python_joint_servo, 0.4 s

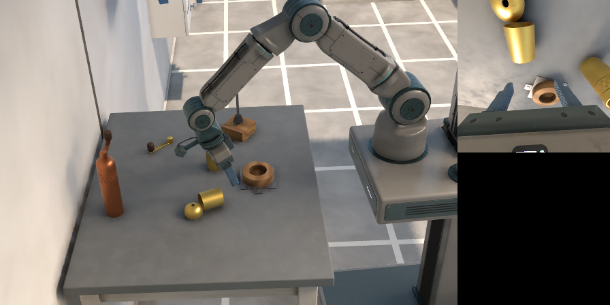R joints -5 41 4 93 -7 64 -7, 545 46 84, -29 -11 -95, 34 -94 1, 76. Torso joints 549. Base. Camera 596 1477 1175, -3 -81 -58, -100 8 -5
arm.servo_j([-0.080, 0.709, 0.068, 1.632, -0.130, 1.111, -0.128])
arm.gripper.move(0.076)
torso.move(0.549)
base.move(0.000, 0.000, 0.000)

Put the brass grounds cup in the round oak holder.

arm.servo_j([-0.160, 1.037, 0.052, 1.071, -0.139, 1.654, -0.102])
